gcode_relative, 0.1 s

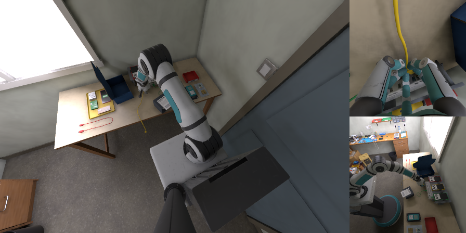R 753 89 878, 45 -3 -89, 89 -5 45, 18, tips 0 -15 145, 9 -3 142, 14 11 145, -14 11 145, -8 -3 142. Base. Camera 1 159 1692, 41 -21 -89, -44 -90 0

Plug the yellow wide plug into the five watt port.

G91 G1 X2.1 Y-0.1 Z-0.4 A0.0 B0.0 C0.0 S2.1
M100 (thumb) 0.0 3.7 -2.2
M100 (index) -4.6 2.3 -3.3
M100 (middle) -3.6 -4.6 -3.7
M100 (ring) 3.1 -4.2 -4.1
M100 (little) 5.4 1.9 -3.1
